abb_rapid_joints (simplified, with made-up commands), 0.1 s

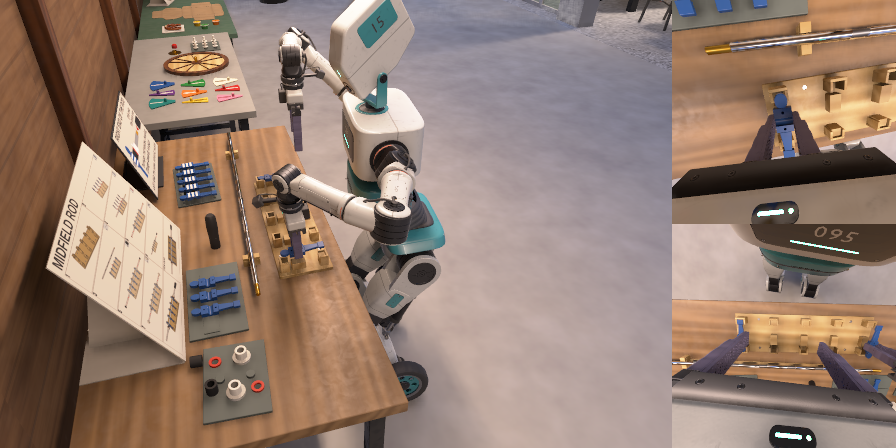R joints 131 20 -86 103 -48 98 -93, 303 -36 265, 0 0 -100, 0 100 0, 128. L joints 122 75 -113 124 -72 88 54, 341 293 76, -4 -13 -99, 12 -98 13, 31. Torso joints 289. Base. Camera 382 1447 994, -11 -80 -59, -99 15 -2
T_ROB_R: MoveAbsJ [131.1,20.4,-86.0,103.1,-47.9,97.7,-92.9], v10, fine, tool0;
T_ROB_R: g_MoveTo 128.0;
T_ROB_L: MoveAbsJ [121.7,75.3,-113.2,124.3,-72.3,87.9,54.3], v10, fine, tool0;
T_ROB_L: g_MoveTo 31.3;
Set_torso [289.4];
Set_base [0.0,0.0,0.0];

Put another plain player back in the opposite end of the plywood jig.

T_ROB_R: MoveAbsJ [131.1,20.4,-86.0,103.2,-47.9,97.6,-92.9], v10, fine, tool0;
T_ROB_L: MoveAbsJ [120.0,75.7,-113.8,125.3,-73.5,86.3,54.6], v150, fine, tool0;
T_ROB_L: g_MoveTo 0.6;
Set_base [-0.2,0.0,0.0];
